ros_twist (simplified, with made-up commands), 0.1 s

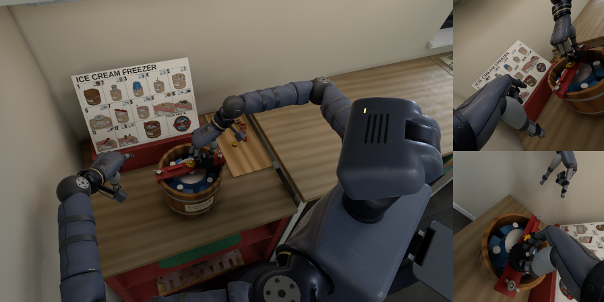R 531 -69 232, 0 0 -100, 46 89 0, 21, tips 16 28 125, 24 65 125, 6 65 125, -10 43 56, -22 42 51. L 634 178 297, 15 -30 -94, -41 85 -34, 68, tips 15 10 123, 15 -103 124, 6 -43 75, -10 -41 66, -22 -40 59. Base. Camera 101 396 1063, 36 -51 -78, -76 -64 6

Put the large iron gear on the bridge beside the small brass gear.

right_twist: {linear: {x: 0.000, y: 0.000, z: 0.000}, angular: {x: 0.00, y: 0.00, z: 0.00}}
right_gripper: {position: 0.007}
right_thumb: {thumb_x: -0.005, thumb_y: -0.026, thumb_z: 0.011}
right_index: {index_x: 0.000, index_y: 0.000, index_z: 0.000}
right_middle: {middle_x: 0.000, middle_y: 0.000, middle_z: 0.000}
right_ring: {ring_x: 0.000, ring_y: 0.000, ring_z: 0.000}
right_little: {little_x: 0.000, little_y: 0.000, little_z: 0.000}
left_twist: {linear: {x: 0.000, y: 0.000, z: 0.000}, angular: {x: 0.00, y: 0.00, z: 0.00}}
left_gripper: {position: 0.068}
left_thumb: {thumb_x: 0.000, thumb_y: 0.000, thumb_z: 0.000}
left_index: {index_x: 0.000, index_y: 0.000, index_z: 0.000}
left_middle: {middle_x: 0.000, middle_y: 0.000, middle_z: 0.000}
left_ring: {ring_x: 0.000, ring_y: 0.000, ring_z: 0.000}
left_little: {little_x: 0.000, little_y: 0.000, little_z: 0.000}
cmd_vel: {linear: {x: 0.000, y: 0.000}, angular: {z: 0.00}}
